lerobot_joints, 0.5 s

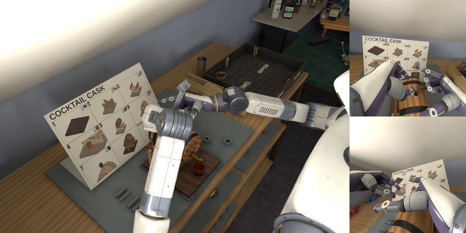R joints 27 48 -33 118 59 -25 57, 551 -85 1042, 17 89 -41, 94 -1 34, 75, tips 76 -6 109, 23 123 116, 6 44 68, -10 42 60, -22 41 54. L joints 48 12 -40 116 25 -89 85, 557 -44 1073, 16 -67 -73, -97 -23 0, 14, tips 15 -26 125, 15 -67 125, 6 -44 74, -10 -40 66, -21 -39 59. Torso joints 693. Camera 118 442 1653, 48 -58 -66, -77 -63 0
{"right_j1.pos": 27.4, "right_j2.pos": 47.6, "right_j3.pos": -33.4, "right_j4.pos": 117.6, "right_j5.pos": 58.7, "right_j6.pos": -24.5, "right_j7.pos": 56.5, "right_grip.pos": 78, "right_thumb_x.pos": 76.3, "right_thumb_y.pos": -6.3, "right_thumb_z.pos": 108.8, "right_index_x.pos": 22.9, "right_index_y.pos": 122.5, "right_index_z.pos": 116.0, "right_middle_x.pos": 6.2, "right_middle_y.pos": 43.9, "right_middle_z.pos": 67.6, "right_ring_x.pos": -9.9, "right_ring_y.pos": 41.7, "right_ring_z.pos": 59.9, "right_little_x.pos": -21.6, "right_little_y.pos": 40.8, "right_little_z.pos": 54.2, "left_j1.pos": 48.3, "left_j2.pos": 12.5, "left_j3.pos": -39.9, "left_j4.pos": 116.1, "left_j5.pos": 25.0, "left_j6.pos": -89.3, "left_j7.pos": 84.8, "left_grip.pos": 15, "left_thumb_x.pos": 15.4, "left_thumb_y.pos": -26.0, "left_thumb_z.pos": 124.6, "left_index_x.pos": 15.1, "left_index_y.pos": -67.1, "left_index_z.pos": 125.2, "left_middle_x.pos": 6.1, "left_middle_y.pos": -43.6, "left_middle_z.pos": 74.2, "left_ring_x.pos": -9.8, "left_ring_y.pos": -40.2, "left_ring_z.pos": 66.5, "left_little_x.pos": -21.3, "left_little_y.pos": -39.1, "left_little_z.pos": 59.4, "t1.pos": 693.0}

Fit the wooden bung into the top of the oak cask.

{"right_j1.pos": 27.4, "right_j2.pos": 47.6, "right_j3.pos": -33.4, "right_j4.pos": 117.6, "right_j5.pos": 58.7, "right_j6.pos": -24.5, "right_j7.pos": 56.5, "right_grip.pos": 77, "right_thumb_x.pos": 75.8, "right_thumb_y.pos": -6.6, "right_thumb_z.pos": 108.4, "right_index_x.pos": 23.5, "right_index_y.pos": 122.2, "right_index_z.pos": 116.5, "right_middle_x.pos": 6.3, "right_middle_y.pos": 43.7, "right_middle_z.pos": 66.9, "right_ring_x.pos": -10.0, "right_ring_y.pos": 41.7, "right_ring_z.pos": 59.8, "right_little_x.pos": -21.3, "right_little_y.pos": 40.8, "right_little_z.pos": 54.3, "left_j1.pos": 50.3, "left_j2.pos": 12.3, "left_j3.pos": -46.6, "left_j4.pos": 113.2, "left_j5.pos": 22.0, "left_j6.pos": -86.4, "left_j7.pos": 90.7, "left_grip.pos": 15, "left_thumb_x.pos": 15.2, "left_thumb_y.pos": -25.6, "left_thumb_z.pos": 123.9, "left_index_x.pos": 15.5, "left_index_y.pos": -67.6, "left_index_z.pos": 124.9, "left_middle_x.pos": 6.0, "left_middle_y.pos": -43.7, "left_middle_z.pos": 74.2, "left_ring_x.pos": -9.9, "left_ring_y.pos": -40.2, "left_ring_z.pos": 66.7, "left_little_x.pos": -20.7, "left_little_y.pos": -39.5, "left_little_z.pos": 60.0, "t1.pos": 692.6}
